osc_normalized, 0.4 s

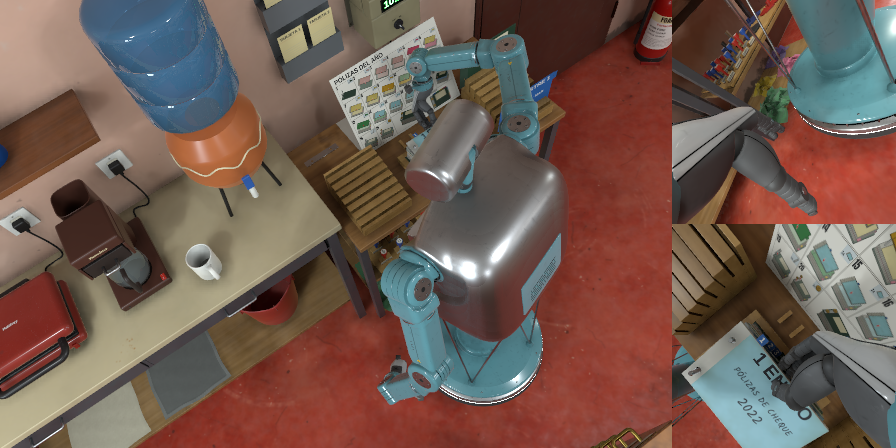R 425 -348 834, -79 23 -57, 59 1 -81, 13, tips 17 38 120, 22 68 128, 4 64 128. L 104 322 407, -8 12 -99, -57 81 14, 96, tips 15 12 123, 21 -106 124, 4 -106 125. Base. Camera -252 592 2327, 42 -28 -87, -77 -62 -17

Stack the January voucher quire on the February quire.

[0.099, -0.034, 0.169, -0.089, -0.232, -0.012, 0.75, 0.000, 0.000, 0.000, 0.000, 0.000, 0.000, 0.000, 0.000, 0.000, 0.000, 0.000, 0.000, 0.000, 0.000, 0.000, -1.00, 0.000, 0.000, 0.000, 0.000, 0.000, 0.000, 0.000, 0.000, 0.000, 0.000, 0.000, 0.000]
